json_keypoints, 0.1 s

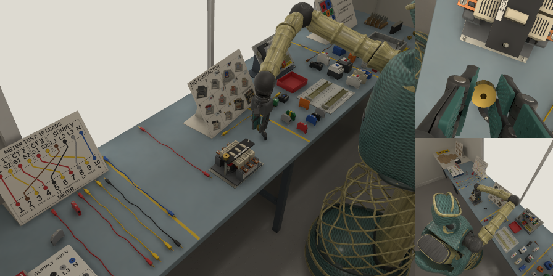R 620 138 178, 0 0 -100, 93 -37 0, 24. Base. Camera 400 1469 1298, 25 -70 -67, -94 -33 0
{"arm": {"points": [620.4, 137.9, 297.5, 599.6, 146.3, 177.6, 640.3, 129.9, 177.4]}, "base": [0.0, 0.0, 0.000]}

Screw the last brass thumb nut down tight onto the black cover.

{"arm": {"points": [633.9, 156.8, 296.1, 616.3, 163.1, 176.0, 652.7, 151.7, 176.1]}}
